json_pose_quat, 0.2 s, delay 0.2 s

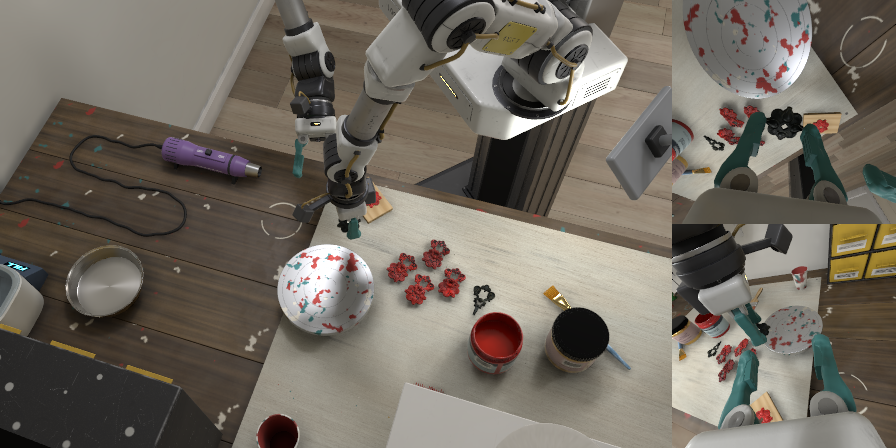R 402 58 183, 39 84 -38, 91 -42 0, 60. L 393 160 153, 0 0 -100, -22 -98 0, 40. Camera 635 724 1256, -17 -45 -88, -89 45 -6
{"right": {"position": [0.402, 0.058, 0.183], "rotation": [0.301, -0.700, -0.446, -0.470], "gripper": 0.060}, "left": {"position": [0.393, 0.160, 0.153], "rotation": [0.002, -0.994, 0.111, 0.000], "gripper": 0.040}}

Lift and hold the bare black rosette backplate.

{"right": {"position": [0.421, 0.098, 0.165], "rotation": [0.302, -0.698, -0.443, -0.473], "gripper": 0.056}, "left": {"position": [0.428, 0.118, 0.168], "rotation": [-0.002, -0.977, 0.214, 0.000], "gripper": 0.039}}
